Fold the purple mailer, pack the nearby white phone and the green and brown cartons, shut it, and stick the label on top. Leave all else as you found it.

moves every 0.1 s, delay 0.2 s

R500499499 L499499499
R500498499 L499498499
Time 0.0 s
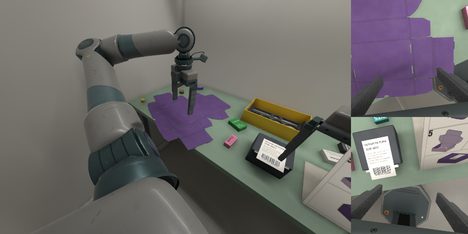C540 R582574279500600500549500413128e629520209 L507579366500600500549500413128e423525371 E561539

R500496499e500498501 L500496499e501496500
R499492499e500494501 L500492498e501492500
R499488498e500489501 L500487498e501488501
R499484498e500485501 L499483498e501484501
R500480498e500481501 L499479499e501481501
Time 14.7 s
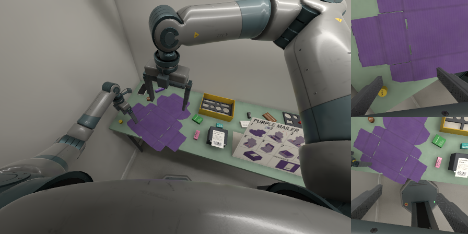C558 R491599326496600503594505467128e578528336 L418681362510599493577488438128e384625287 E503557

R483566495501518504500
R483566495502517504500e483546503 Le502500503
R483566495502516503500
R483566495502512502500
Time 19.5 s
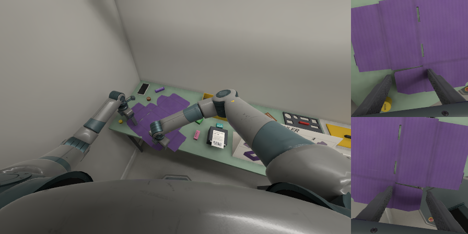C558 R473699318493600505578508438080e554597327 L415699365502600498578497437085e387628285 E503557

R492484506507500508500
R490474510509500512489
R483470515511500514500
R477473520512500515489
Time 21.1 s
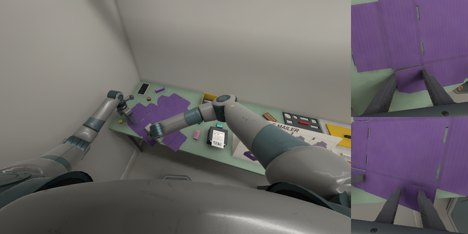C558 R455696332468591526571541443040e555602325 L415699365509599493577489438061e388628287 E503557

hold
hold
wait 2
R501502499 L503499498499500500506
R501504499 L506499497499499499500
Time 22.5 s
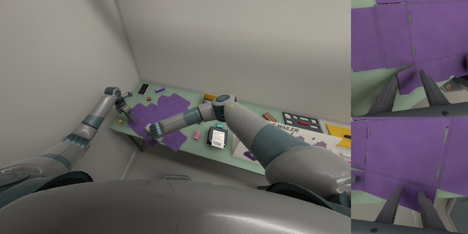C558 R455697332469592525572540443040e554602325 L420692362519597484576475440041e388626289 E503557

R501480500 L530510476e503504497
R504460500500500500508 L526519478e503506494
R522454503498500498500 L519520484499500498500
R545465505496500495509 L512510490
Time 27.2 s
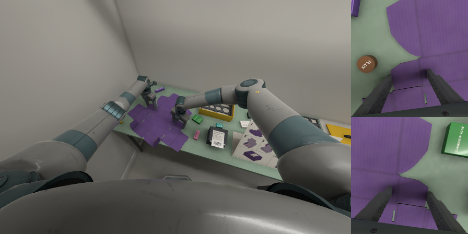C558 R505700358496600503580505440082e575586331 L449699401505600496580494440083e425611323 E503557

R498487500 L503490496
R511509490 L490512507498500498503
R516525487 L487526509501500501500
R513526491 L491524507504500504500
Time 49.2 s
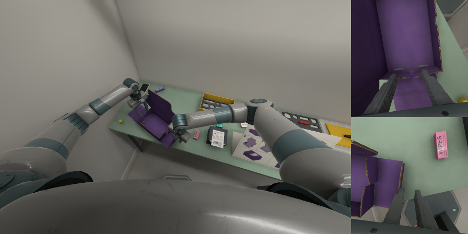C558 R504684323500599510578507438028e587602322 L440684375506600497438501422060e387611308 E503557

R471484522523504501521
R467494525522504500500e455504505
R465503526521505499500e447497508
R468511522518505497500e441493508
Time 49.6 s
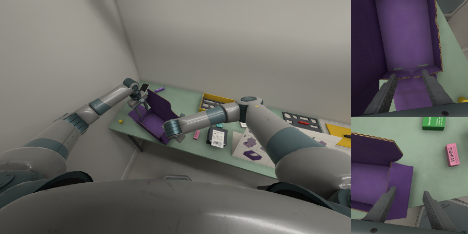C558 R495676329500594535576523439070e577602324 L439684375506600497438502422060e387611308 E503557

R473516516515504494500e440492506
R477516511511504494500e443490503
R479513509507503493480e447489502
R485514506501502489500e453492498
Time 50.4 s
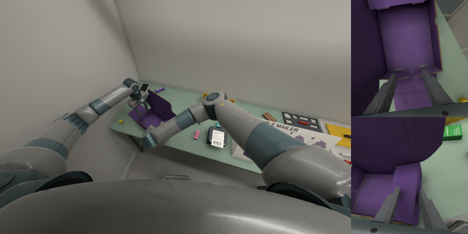C558 R479684339517579558576527441044e541599326 L440684375506600497438501422060e387611308 E503557

R507518492490500489500
R507511494493500494500
R506507495496500497500
R504503497498500499471
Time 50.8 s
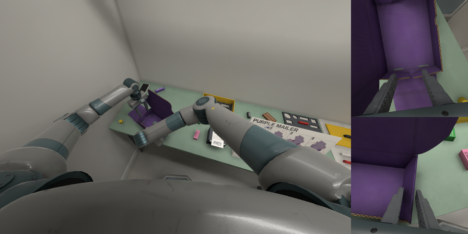C558 R480691336533581548578504438029e533601323 L440684375506600497438501422060e387611308 E503557

hold
hold
hold
hold
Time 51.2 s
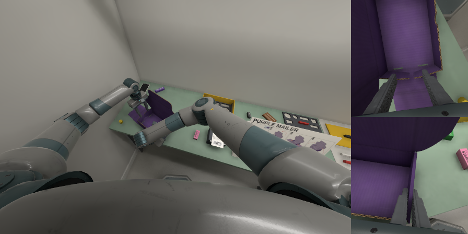C558 R481693335536582546578501438009e532602322 L440684375506600497438501422061e387611308 E503557

hold
hold
R501500500
hold
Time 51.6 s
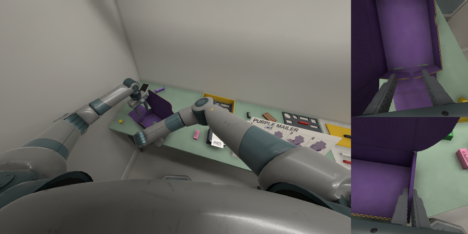C558 R482693335536582545578500438008e532602322 L440684375506600497438501422061e387611308 E503557

R501501501
hold
hold
L499489492498496500500
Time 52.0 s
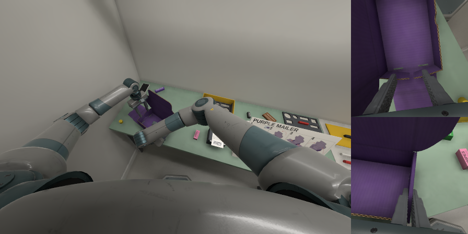C558 R482693335536582545578500438008e532602322 L440684375506600497438501422061e387611308 E503557

R502501502 L499469488497491501500
R507501505500497500500 L501456484497484501500
R514500508500495500500 L505452484498480501496
R520500511500493500500 L509458481498477500500
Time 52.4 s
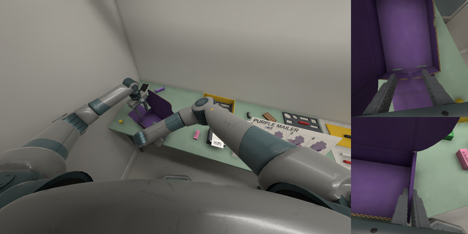C558 R482693335536582545578500438008e532602321 L440681373506600495441500420061e386610306 E503557

R523500513500492500500 L511462481498477500493
R523500514500491500500 L512464482497476500500
R522500515500491500500 L513466482497476501493e496490505
R521500515500492500500 L517467481497476500500e493481510
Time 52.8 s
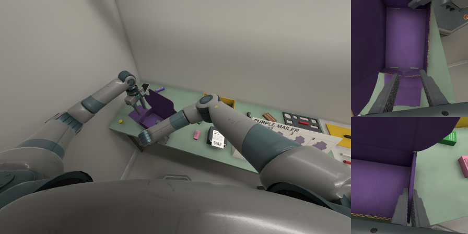C558 R487693338533582548583500444008e538600324 L442666367507600495462498407050e383608306 E503557

R522500515500492500500 L521468480497477500493e492476513
R522500514500492500500 L526470479497477500500e498479514
R522500515500491500500 L531473479497476500492e504482516
R521500515500491500500 L538477481497476500500e511487518
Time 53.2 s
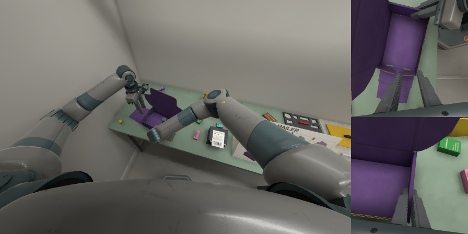C558 R494693343528582551588500453008e546596328 L447655361508600495489496401036e380603307 E503557

R521500515500491500500 L543480483497476500493e516488521
R521500516500492500500 L548486485497477500500e525495522
R521500516500492500500 L551490488497476500493e530497522
R521500516500492500500 L555494491498476500500e536501522
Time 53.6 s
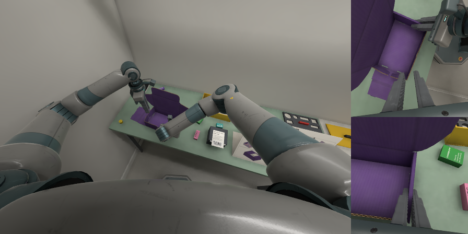C558 R500693349522582553593500463008e555592330 L458647355509599495517493402021e383598313 E503557

R520500515500491500500 L557496495498476500494e537495525
R520500515500491500500 L558498498498476499500e541497524
R519500516500491500500 L558499500498476499494
R520500516500492500500 L558499502498476499500
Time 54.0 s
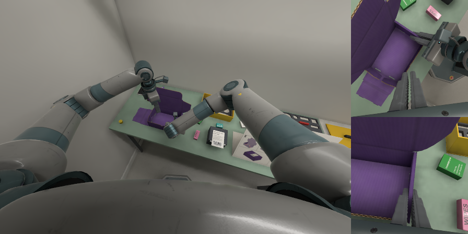C558 R507693354516582555596500472008e562588332 L475645352511599495543491410006e393597321 E503557

R519500516500492500500 L559499504498477499500
R519500516500492500500 L559500507498477500500
R518500516500491500500 L558502510498477500500
R516500514500492500500e521493499 L556508513498476499500
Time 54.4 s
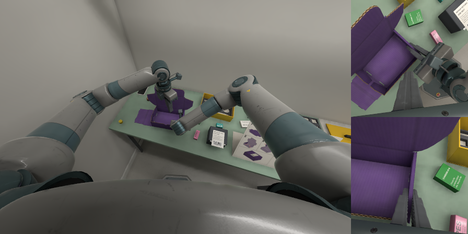C558 R513693360510582557598500482008e570584333 L495645353513599496566488426000e409598327 E503557

R513500511500494500500e520498497 L552516516498476499500
R508500507e514501497 L540528520498476499500
Re507502498 L526539523498476499500
L512547525498476499500
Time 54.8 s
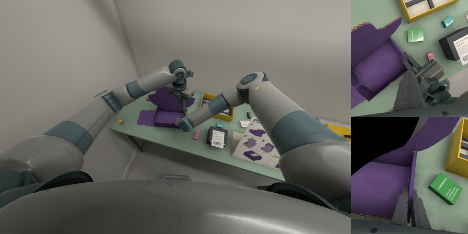C558 R518693365505582557600500492008e577581333 L513647358514599496584486447000e427601330 E503557

L502552527498477498500
L497555528498477498500
L495556526499478499500
L495541518500484499500
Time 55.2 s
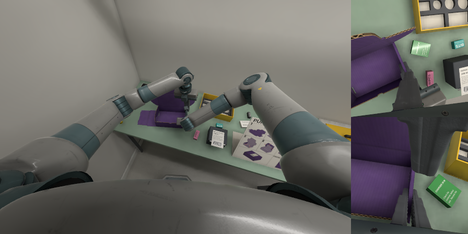C558 R519693365504582558600500493008e579581333 L520661366516599497595484472000e435606328 E503557

L497522509
hold
L498501500
L499500500500500500500
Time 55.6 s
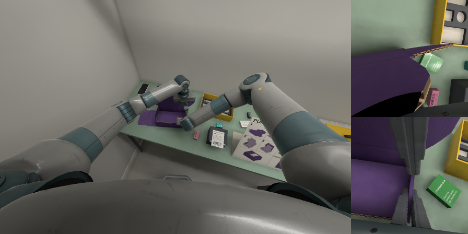C558 R519693365504582558600500493008e578581332 L519676373518598498598482492000e438612324 E503557

hold
hold
hold
R499500500 L499500500
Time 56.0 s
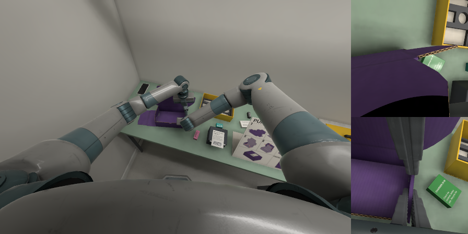C558 R519693365504582558600500493008e579581333 L519677373518598499598482493000e438612324 E503557

R499500501 L500503501
R500500502 L500510500
L500518500
L498526499
R500500500 L497528499
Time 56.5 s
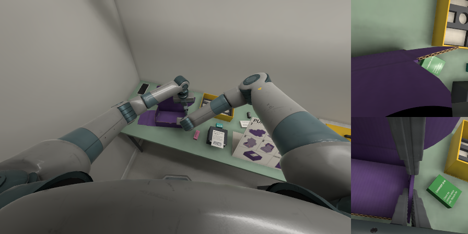C558 R519693366504582558600500493008e578581333 L519678374518598499598482493000e439612324 E503557

L497523499
L497523499
hold
hold
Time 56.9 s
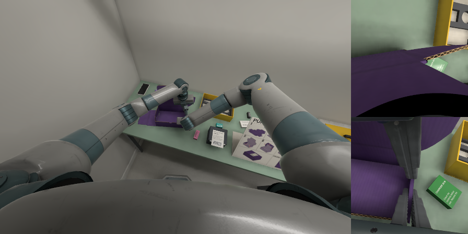C558 R519693368504582558600500493008e579582334 L520682375519598499598481492000e440614324 E503557

R499500500500501500509 L497526499
L496529499
L496530499
R501501501500500500509 L501501501500500500510
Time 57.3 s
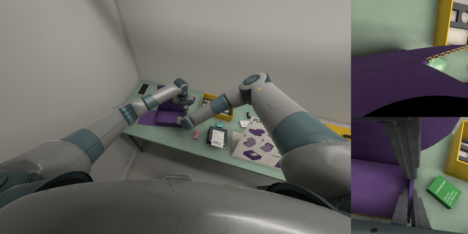C558 R519693368504582558600500493009e579582334 L520682376519598499598481492000e440614325 E503557

L501501501500500500505
hold
hold
hold
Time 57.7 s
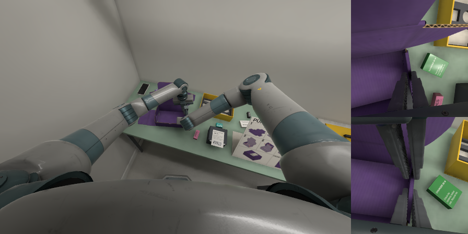C558 R519693367504582558600500493009e579581333 L520682375519598498598480492007e440614323 E503557

hold
hold
hold
hold
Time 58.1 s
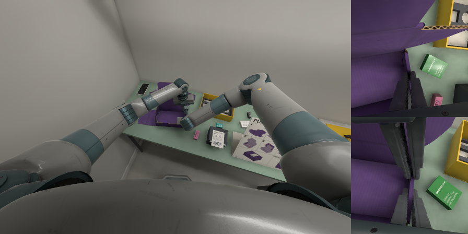C558 R519693366505581558600500493009e578581332 L520682374519598499598481492007e439614322 E503557

hold
hold
L499491497500500501507
L498485496500500502495
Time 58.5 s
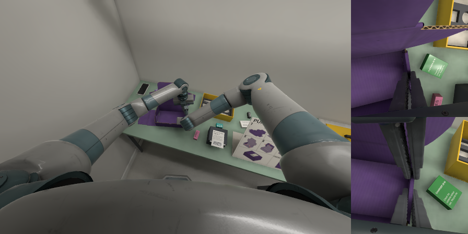C558 R519693366505582558600500493009e578581332 L520682374519598499598481492007e439614322 E503557

L498485496
L499491498
L499502499
L499511500
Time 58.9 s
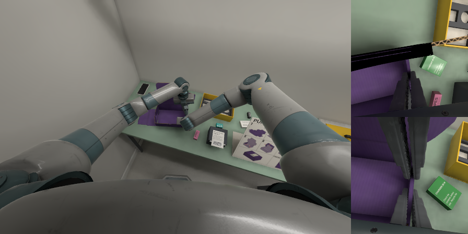C558 R519693367505581558600500493010e578581332 L519679373517598499598483492006e439613323 E503557

L497520500
L496526499
L496522498
R500498500
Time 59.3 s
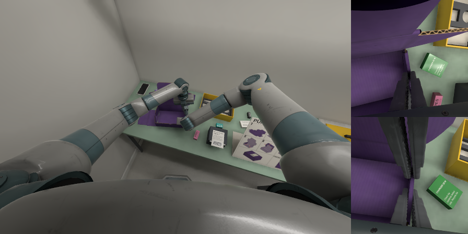C558 R519694366504582557600500493009e578581332 L519682374518598498598482493006e440614322 E503557

hold
hold
L497501497500500502510
L499486497500500502495
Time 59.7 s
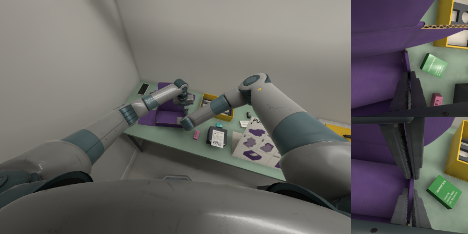C558 R519694368504581558600500493009e579582334 L520683375519598499598480492006e440614323 E503557

L502481498
L504481499
hold
L502498497
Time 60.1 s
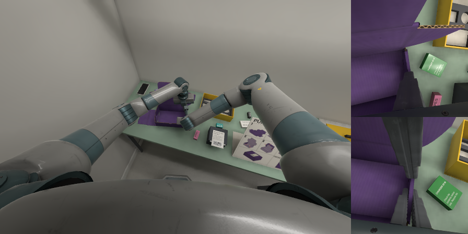C558 R519694366504582558600500493009e578581332 L519679374518598499598482493000e439614322 E503557

L501506498
L500514499
L498522499
L497525499e505505496
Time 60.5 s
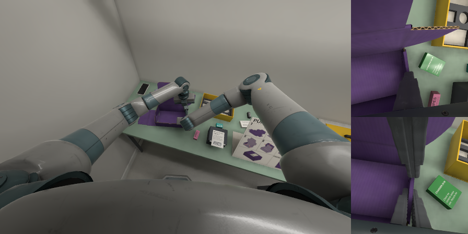C558 R519693367505582558600500493009e578581333 L520679374518598499598482492000e440613323 E503557

L496523499e504503497
hold
hold
hold
